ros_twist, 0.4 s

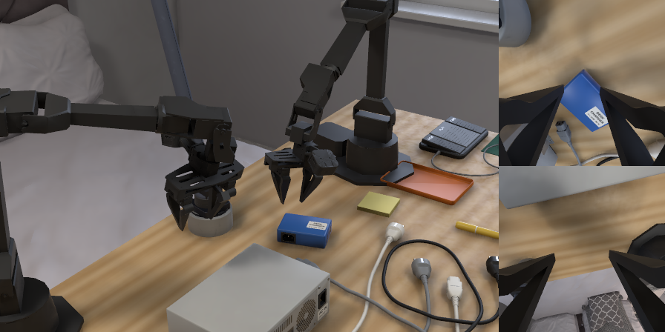R 182 -162 171, -26 -13 -96, 8 -99 11, 66. L 134 125 76, -3 -18 -98, 27 95 -18, 44. Camera 1051 -752 817, -68 57 -46, 65 76 -3

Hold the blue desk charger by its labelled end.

right_twist: {linear: {x: 0.000, y: 0.000, z: 0.000}, angular: {x: 0.00, y: 0.00, z: 0.00}}
right_gripper: {position: 0.066}
left_twist: {linear: {x: -0.040, y: -0.087, z: -0.007}, angular: {x: 0.14, y: 0.48, z: 1.39}}
left_gripper: {position: 0.044}
